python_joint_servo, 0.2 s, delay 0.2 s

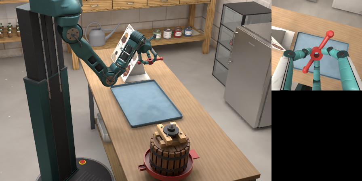R joints -53 26 121 42 -100 128, 298 431 280, 20 40 -89, 57 -79 -23, 29, tips 0 -24 151, 20 12 151, -19 11 151. Torso joints 702. Base. Camera 1107 -1163 1143, -42 75 -52, 86 50 2
arm.servo_j([-0.928, 0.462, 2.116, 0.733, -1.743, 2.230])
arm.gripper.move(0.029)
arm.move_thumb(0.000, -0.024, 0.151)
arm.move_index(0.020, 0.012, 0.151)
arm.move_middle(-0.019, 0.011, 0.151)
torso.move(0.702)
base.move(0.000, 0.000, 0.000)

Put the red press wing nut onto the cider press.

arm.servo_j([-0.660, 0.396, 2.299, 0.718, -1.756, 2.343])
arm.gripper.move(0.015)
arm.move_thumb(0.000, -0.008, 0.143)
arm.move_index(0.003, -0.002, 0.140)
arm.move_middle(-0.003, 0.000, 0.142)
base.move(0.000, 0.000, 0.001)
